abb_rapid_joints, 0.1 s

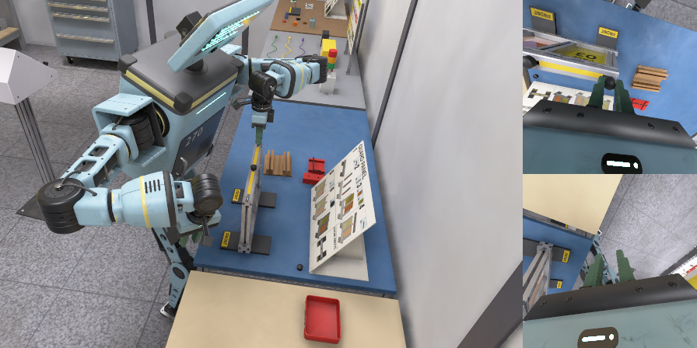R joints 119 79 -97 122 -75 104 74, 319 -384 229, -30 0 -95, -47 -87 14, 24. L joints 113 31 -78 138 103 -96 -50, 274 97 271, 1 -1 -100, -37 93 -1, 19. Torso joints 467. Base. Camera 775 -950 1043, -33 71 -63, 88 46 6
T_ROB_R: MoveAbsJ [118.8,78.7,-97.1,121.7,-74.6,103.8,74.1], vmax, fine, tool0;
T_ROB_R: g_MoveTo 24.2;
T_ROB_L: MoveAbsJ [113.3,30.7,-77.9,137.8,103.0,-96.5,-50.2], vmax, fine, tool0;
T_ROB_L: g_MoveTo 18.9;
Set_torso [466.7];
Set_base [0.0,0.0,0.0];

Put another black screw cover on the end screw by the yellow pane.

T_ROB_L: MoveAbsJ [112.4,30.7,-78.7,138.2,101.6,-96.1,-50.1], vmax, fine, tool0;
T_ROB_L: g_MoveTo 0.0;
Set_base [-0.1,0.2,0.0];
